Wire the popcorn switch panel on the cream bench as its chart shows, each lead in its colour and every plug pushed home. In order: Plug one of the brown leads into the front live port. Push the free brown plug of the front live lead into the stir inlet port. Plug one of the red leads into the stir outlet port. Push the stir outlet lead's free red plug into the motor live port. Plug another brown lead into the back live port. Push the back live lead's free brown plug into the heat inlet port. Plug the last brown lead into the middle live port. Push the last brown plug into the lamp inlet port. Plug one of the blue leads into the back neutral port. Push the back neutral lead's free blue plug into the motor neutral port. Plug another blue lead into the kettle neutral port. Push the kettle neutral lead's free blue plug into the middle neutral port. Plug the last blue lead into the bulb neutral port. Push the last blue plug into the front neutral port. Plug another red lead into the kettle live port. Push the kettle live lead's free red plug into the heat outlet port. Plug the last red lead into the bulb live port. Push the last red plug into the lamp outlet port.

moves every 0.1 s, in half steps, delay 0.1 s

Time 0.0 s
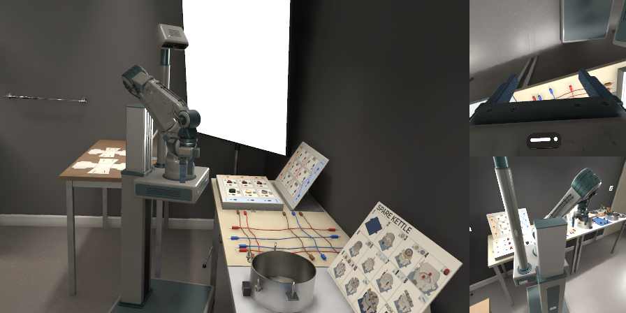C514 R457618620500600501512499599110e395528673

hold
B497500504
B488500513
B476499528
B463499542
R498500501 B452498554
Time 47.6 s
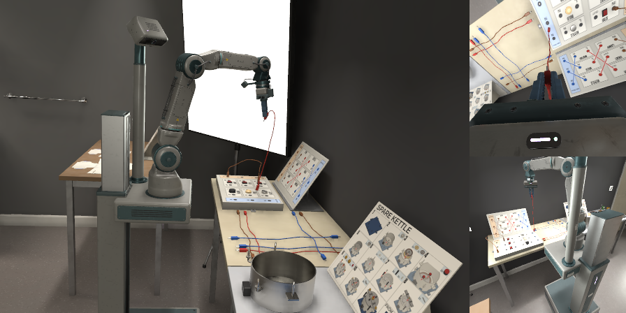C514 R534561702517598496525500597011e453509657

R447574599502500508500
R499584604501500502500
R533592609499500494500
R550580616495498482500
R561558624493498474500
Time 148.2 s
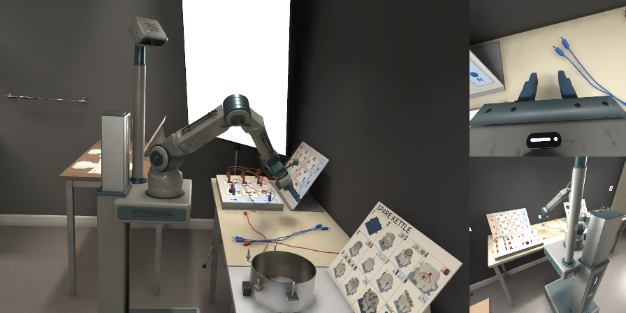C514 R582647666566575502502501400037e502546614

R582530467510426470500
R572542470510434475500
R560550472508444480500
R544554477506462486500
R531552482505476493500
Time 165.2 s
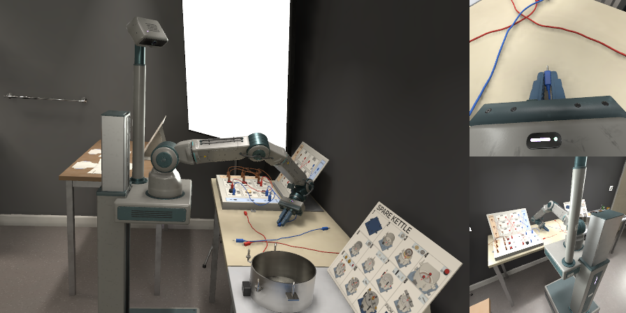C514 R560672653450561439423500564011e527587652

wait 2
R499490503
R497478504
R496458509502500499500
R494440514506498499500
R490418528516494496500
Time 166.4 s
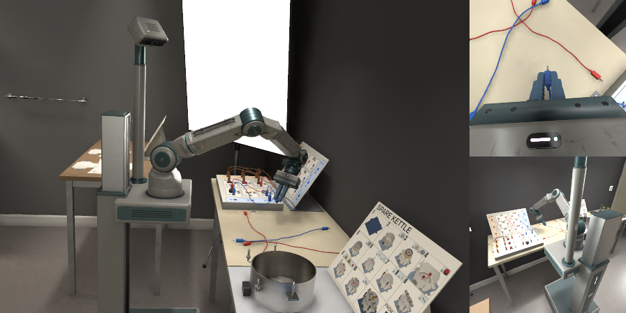C514 R555646664463581455415490552011e517557642

R460456575569474480500e433430418
R459472577570474480500
R457484578571474481500
R459488577571474481500
R460494575570474480500
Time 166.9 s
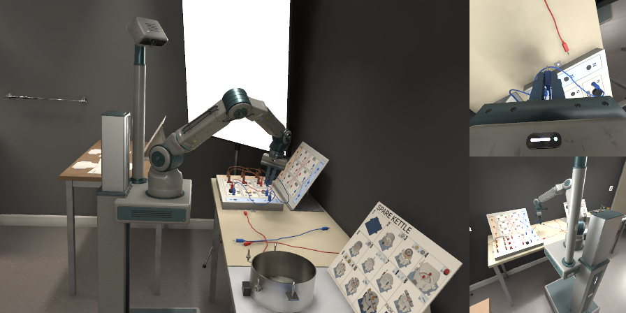C514 R544635683484599503404484522011e501541622

R462502571568476479500
R465520563561478482500e506572407
R471538553552482487500
R480558540539486489500
R487570527528490493500
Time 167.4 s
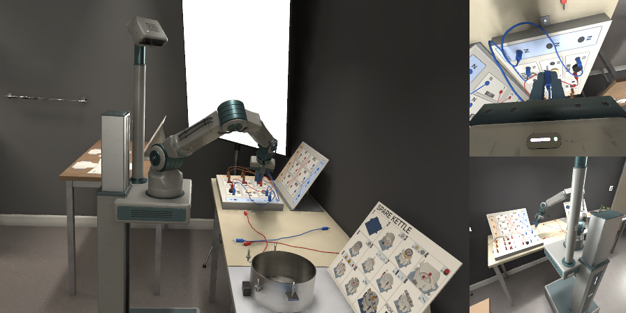C514 R535639700493586550400495495011e499552601

R490566516516494496500
R496556509508498498500
R499538503
R500524500
hold
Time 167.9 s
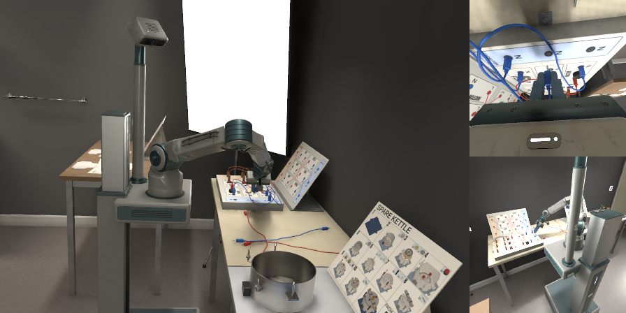C514 R533654704493578562401500489011e505566597

R500504500
hold
hold
hold
R495506498497500499500
R492512497
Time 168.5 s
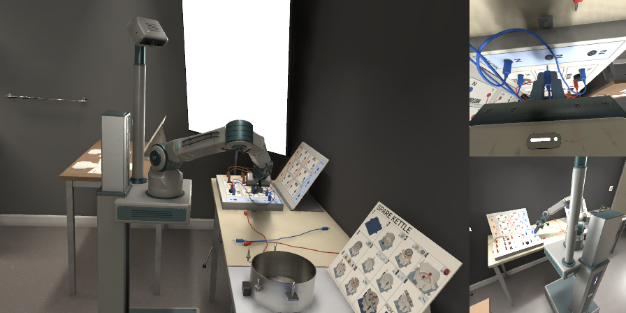C514 R533655704493579562401500490011e506566598

R493518499
R497520499
R498522501
R500520500
R500522500
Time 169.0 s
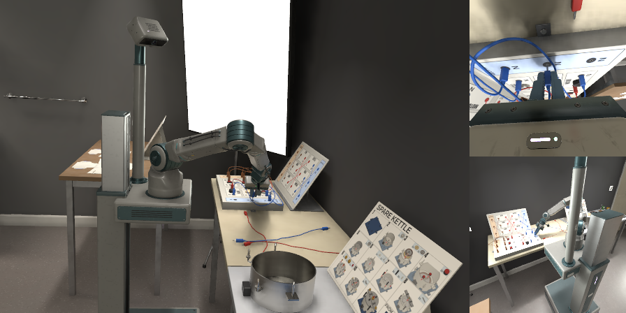C514 R532659703494579561401500490011e507567599

R499524498
R500528500
R500528500
R500526500
R502524499
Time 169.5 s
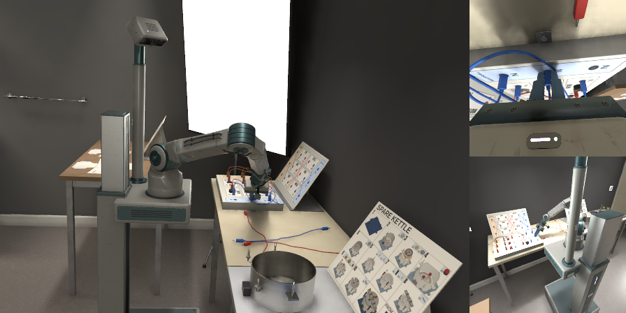C514 R531663704494578562401501490011e508569599

R502526499
hold
hold
R500518500
R500512500
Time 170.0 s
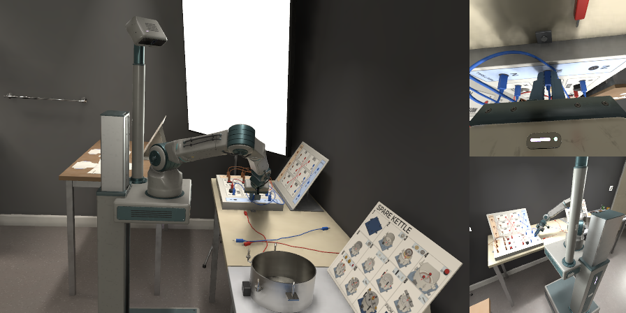C514 R531663704494578563401501489011e508570598

R499504498
R499498498
hold
R499496498
hold
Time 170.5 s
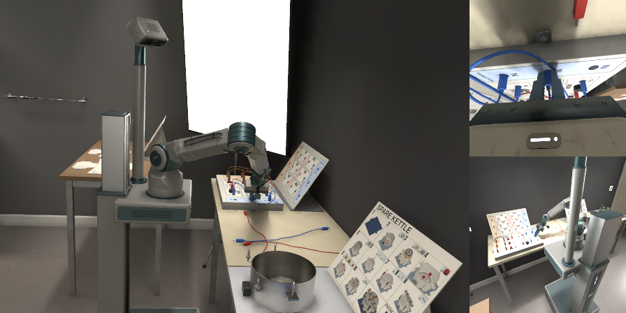C514 R531663704494579561401500490011e508568600

hold
R500500500
hold
hold
hold
R499500498500500500516
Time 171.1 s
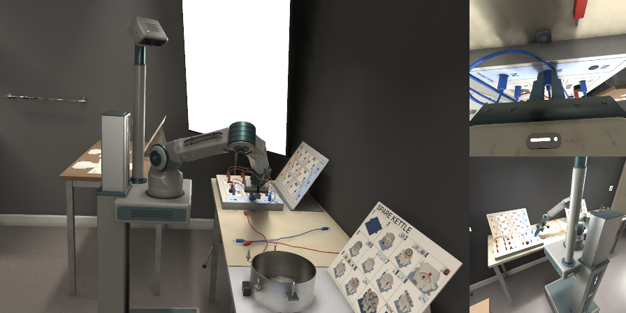C514 R531663704494579561401500490011e508568600

hold
hold
hold
R502496499
R502488495
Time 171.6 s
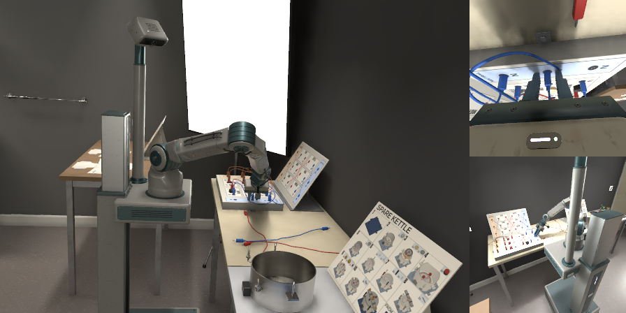C514 R531663703494579561401500490027e508568600

R503474487
R502456481
R502438479500500500510
R503418476500496500500
R507412474497490499500
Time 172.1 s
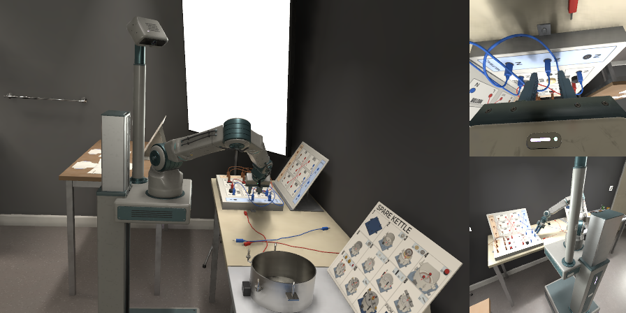C514 R532653700494579560401500490037e503565596

R513420473495478498500
R520442474492462497500
R527470470489444497500
R535494467488432495500
R542508463486426491500
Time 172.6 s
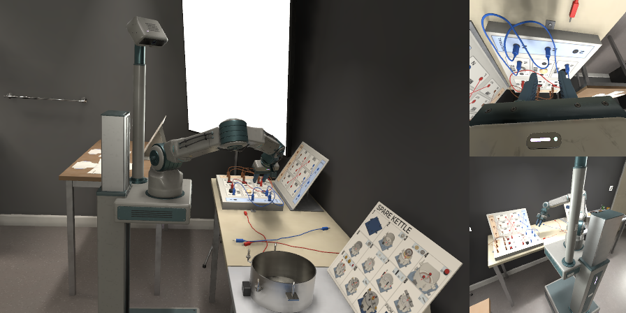C514 R537637692478583551409501460037e500565592

R549514459484424486500e553538551
R559520454478426480500
R570524448476430472500
R583526444476434463500
R595526440478438453500
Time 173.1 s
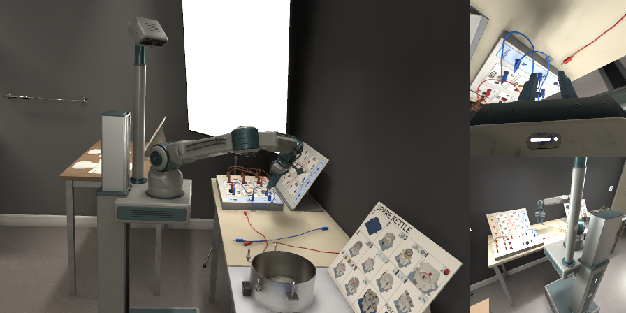C514 R551641681470594518450501413037e512572603

R603526438481442445500e499488507
R605526442484448438500e488490486
R604522444490452433500e479494468
R604520449496456430500e472498454
R603520452501458428500e468510442
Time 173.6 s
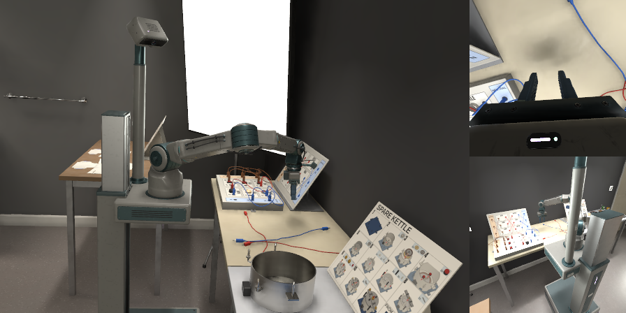C514 R577646666515599500496501400037e511570604

R601522455505460426500e465526432
R597526457512462427500e467554427
R591530462516466431500e468580424
R579538466516470440500e474608432
R565544473516476452500
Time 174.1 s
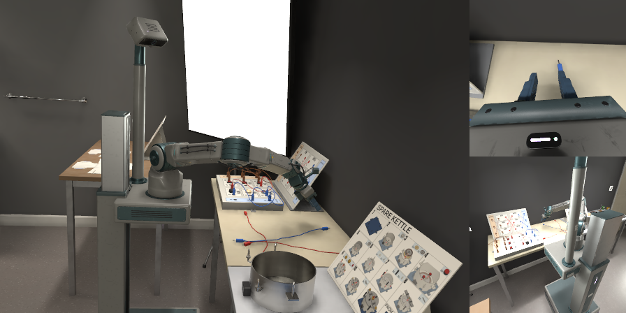C514 R601653655565574519528500404037e503579588

R548548480512484467500
R531546486508492480500
R517536494
R507524496
R504512498
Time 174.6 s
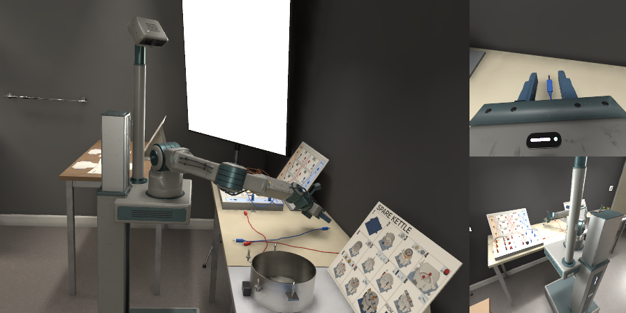C514 R610663651576558531538500407037e501601581

hold
hold
hold
R498506501500500500491
R500514500500500500486
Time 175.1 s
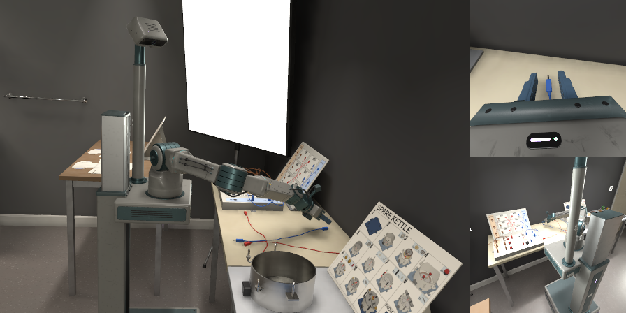C514 R611664651576557531538500407036e501602581

R500524500
R500528500
R498528501
R500524500
R500518500
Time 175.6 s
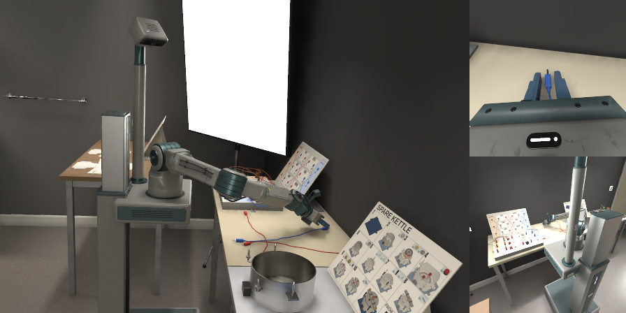C514 R610670651576557531538500407023e501607581

R500514500
hold
hold
hold
R500500500500500500477
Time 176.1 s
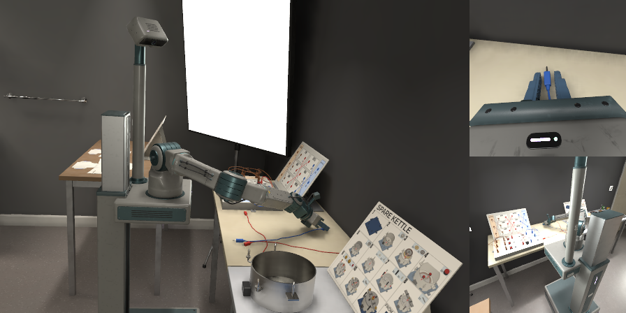C514 R611672651576557531538500407023e501609581

hold
hold
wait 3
R495484498e495494494
R489466492498506501500
R481438481498520505500
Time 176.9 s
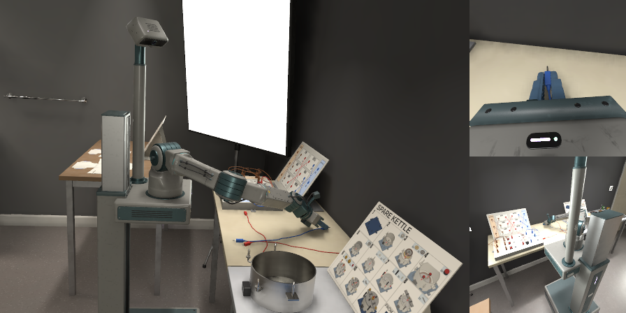C514 R610671651576557531538500407011e501609581

R472418467497534511500
R460396453497552517500e489422492
R447386437498568521500e492404502
R431382427499580525500e490396507
R420384424502584526500e489394514
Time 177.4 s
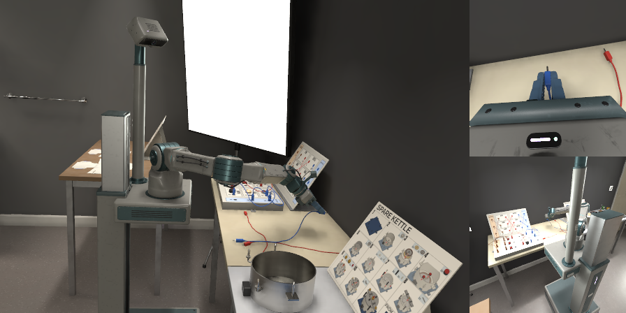C514 R600647639575567498497501400011e497594578

R406390422507584526500e479400511
R395396421508584525500e471408508
R383400421512584523500e461418502
R373402423515584521500e451426496
R366406427518586518500e432414494
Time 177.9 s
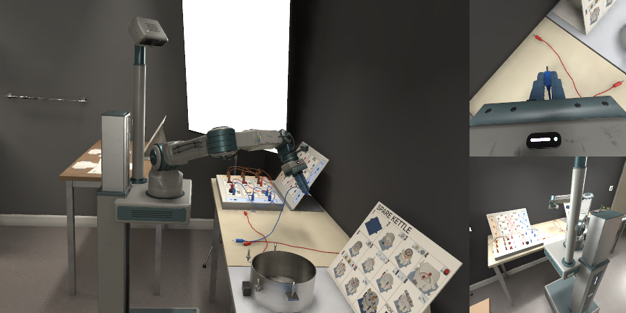C514 R575620620544580460431501427011e491570579

R359410431520586517500e408390505
R351416437522584513500e384382510
R346420442523584510500e364388516
R344430445525584505500e360418507
R346434453525582501500e349428517
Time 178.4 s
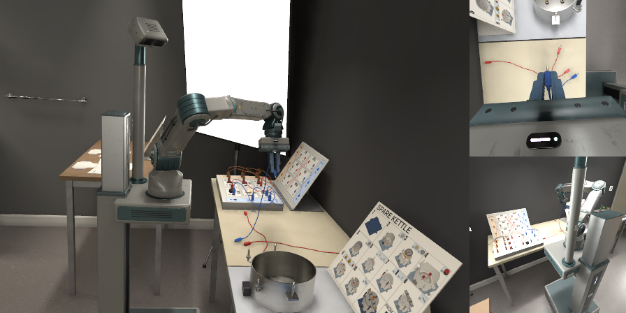C514 R538599604504591459400501492011e465545579

R352428461524582499500e346438525
R362414472524584494500e355452532
R397396492525580492500e381452552
R434386511523570488500e414450569
R483400538522552486500e460460559
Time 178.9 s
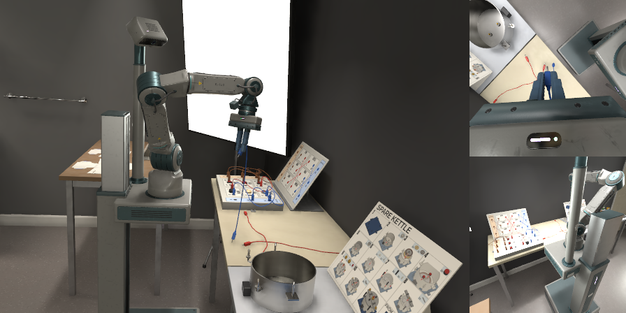C514 R506578597489598482418501558011e429530586

R520430553522536482500
R545468553523518479500
R552492554524508476500
R552504554524502476500
R552506554523500475500
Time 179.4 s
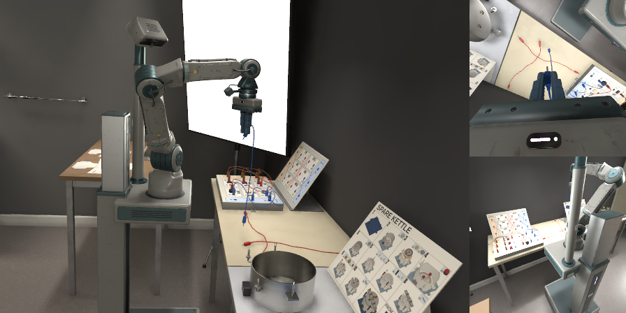C514 R512567610503600503433500574011e425525593

R554506553523500475500
R552508554523500475500
R554514553523500475500
R555524555523500475500
R552548557523500475500
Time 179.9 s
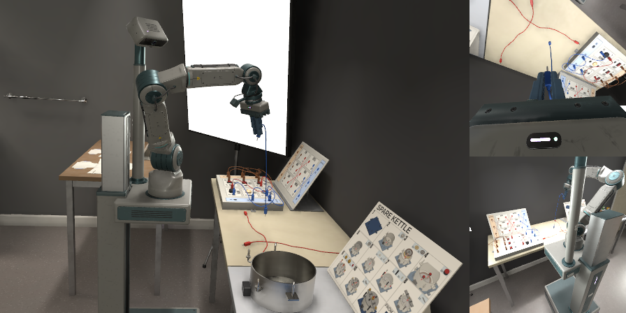C514 R526570624523595521433500574011e428529588

R545576562523500475500
R529590579521500476500
R514590601519500479500
R499584620512500485500
R495578631508500489500
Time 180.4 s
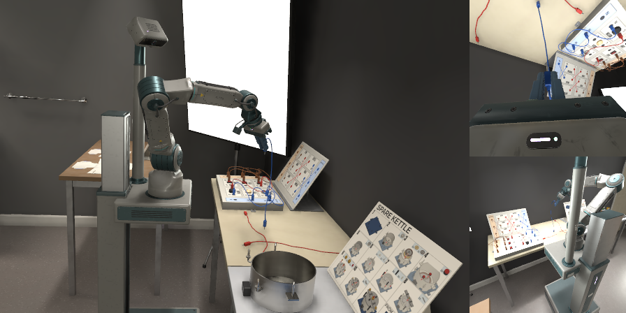C514 R534589644540584537433500574011e431534582

R493560639
R491542649
R491540653
R493548648
R492548616503500501500
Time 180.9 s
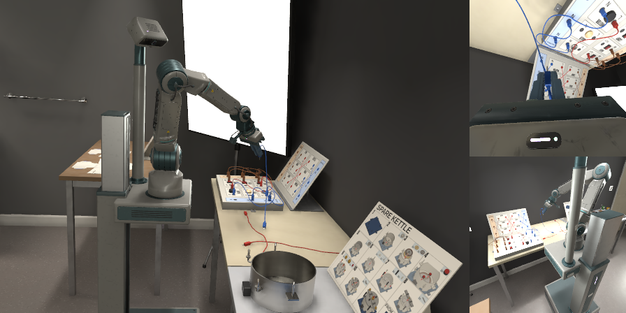C514 R532603679543582538433501574011e443519603

R494540584e534470602
R495536561e527478587
R498536557e527486583
R499536555498498501500
R498534544
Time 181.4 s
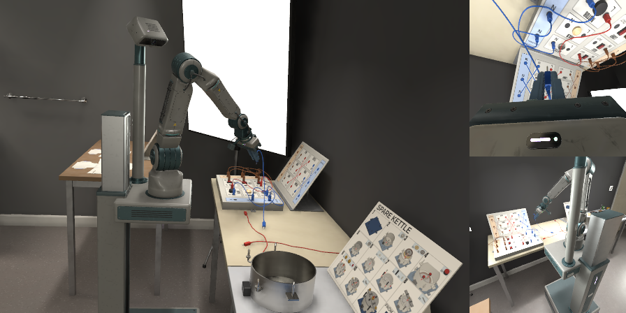C514 R531613699543581539433500574011e452511629

R497530533
R497530529
R498530530
R498530530
R496530531
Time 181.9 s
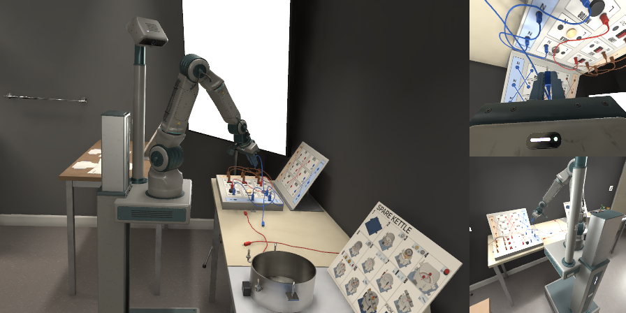C514 R531621708543581539433500574011e458511642

R497532529
R498536526498500501500
R498540521
R497540520
R497542520
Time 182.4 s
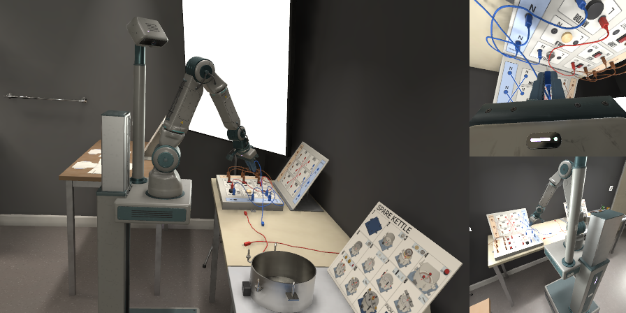C514 R530629715543581539433500574011e463513655

R498542521499502498500e523516549
R498542521e526518545
R497564520e542530555
R496600522e568550575
R497604517e571558572
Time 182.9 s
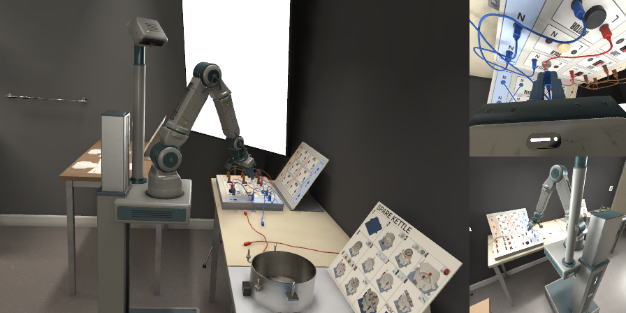C514 R530642720544581539433500574011e470517668

R497572508e549542547
R497532499e523522519
R498512496e511508508
R500504500e504504503
hold
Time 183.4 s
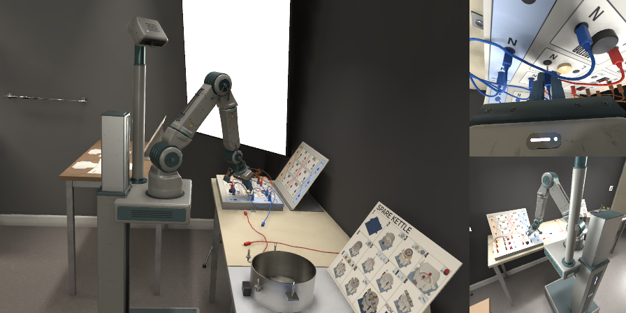C514 R529656722544581539433500574011e481526679

hold
R500500500
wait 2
R503504501499500503500
R504508503
R504510503499500503500
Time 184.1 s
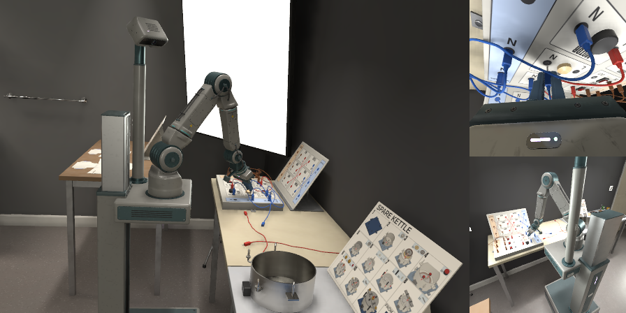C514 R529656722543581539433500574011e481527679

R501508502
R500512500
R500518500
R500526500
R502536499
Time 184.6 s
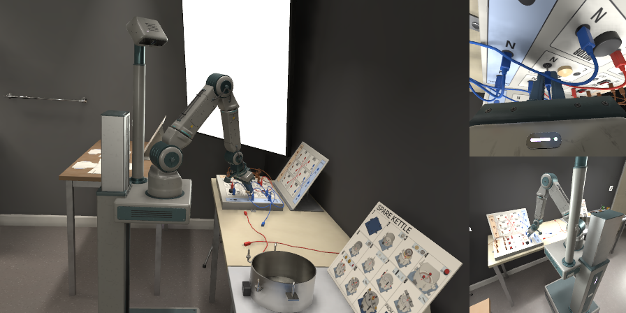C514 R530658722543581539433499574011e483528680

R502544499
R500548500
R503534501
R503528501
hold
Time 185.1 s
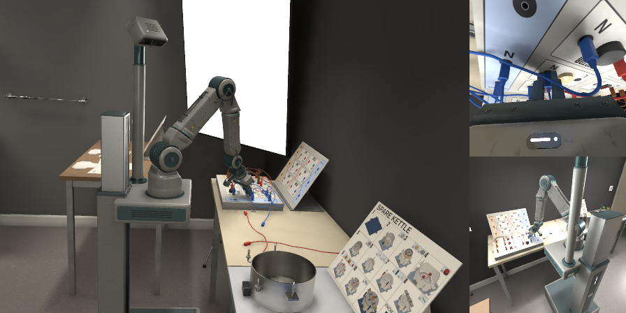C514 R529662722544581540433500574011e486531682

R503522501
hold
R503522501496500505500
hold
R503518501
R502514499
R502508499
R502502499
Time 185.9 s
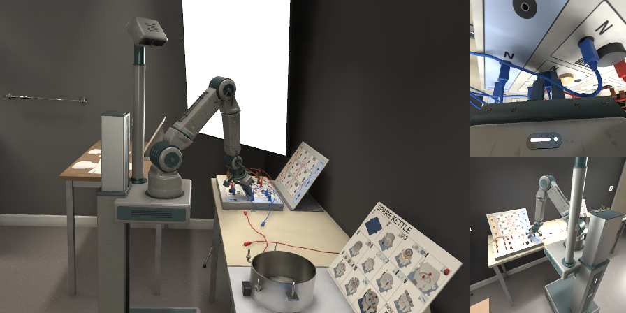C514 R530662722543581540433500574011e486531682

R502500499
hold
hold
R502500499500500500516
hold
hold
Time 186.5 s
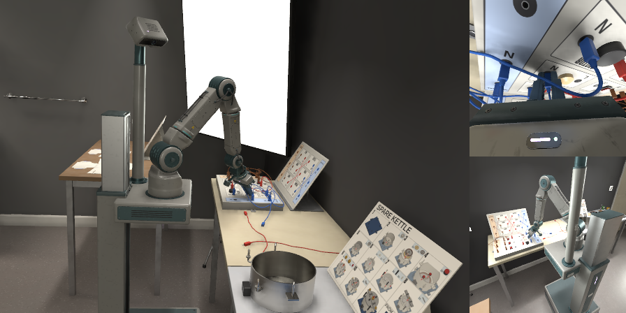C514 R530662722542582539433500574019e486531681

hold
R497498499
R495488496
R492474493500500500506
R487452489
R484428486500500500504
